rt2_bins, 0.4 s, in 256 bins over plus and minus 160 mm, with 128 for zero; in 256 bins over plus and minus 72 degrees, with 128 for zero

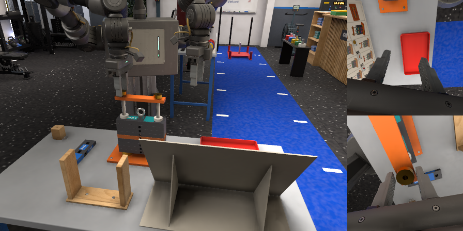R 498 -112 280, 0 0 -100, 88 -48 0, 37. L 550 148 324, 0 0 -100, -79 61 0, 50. Base. Camera 1349 -108 591, -88 19 -44, 21 98 1

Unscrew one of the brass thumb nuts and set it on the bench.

0 127 128 128 128 128 171 207 128 128 128 128 128 128 139 128 128 128
